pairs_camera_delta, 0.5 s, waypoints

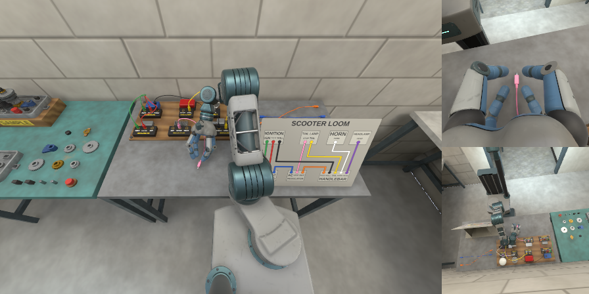R -93 38 729, -18 97 17, -56 -25 79, 44, tips 0 -31 157, 32 0 157, 0 32 157, -32 0 158. Base. Head 2 56. Camera 1536, 0 -56 -83

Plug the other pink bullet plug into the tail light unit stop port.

position x=-6 y=+27 z=+15 rotation rx=+0.4 ry=+0.2 rz=+0.4 grip=-14 thumb thumb_x=+0 thumb_y=+7 thumb_z=-1 index index_x=-9 index_y=+0 index_z=-2 middle middle_x=+0 middle_y=-9 middle_z=-2 ring ring_x=+10 ring_y=+0 ring_z=-2 | base forward=+0 left=+0 turn_left=+0.0
